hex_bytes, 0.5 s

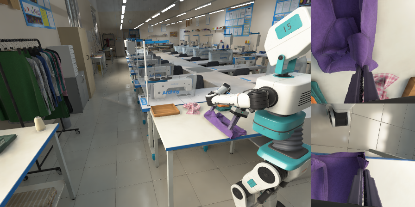R 535 680 1122, -40 92 -8, -90 -40 -18, 4. L 485 651 1417, -25 90 34, -93 -13 -34, 4. Base. Camera 743, -2 37 93, 100 5 0

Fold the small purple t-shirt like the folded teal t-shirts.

7E96758F25FF7FA7FFF379046289A97697EF852F3C800800800
